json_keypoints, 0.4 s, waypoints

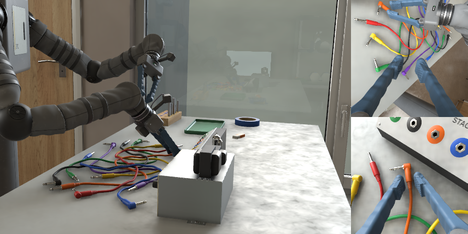R 625 -202 22, 60 28 -75, 42 -91 0, 19. L 538 -29 177, -16 -69 -71, -70 -43 57, 25. Camera 477 -1558 388, 11 98 -18, 99 -11 2
{"right": {"points": [552.6, -235.6, 112.1, 616.5, -184.2, 22.4, 632.9, -219.2, 22.3]}, "left": {"points": [556.7, 54.2, 261.5, 522.2, -38.1, 189.4, 553.6, -19.1, 163.9]}}

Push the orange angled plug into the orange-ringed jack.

{"right": {"points": [554.1, -234.3, 107.5, 622.2, -191.5, 17.9, 630.6, -209.6, 17.9]}, "left": {"points": [556.6, 54.3, 261.5, 522.2, -38.2, 189.5, 553.6, -19.2, 164.0]}}
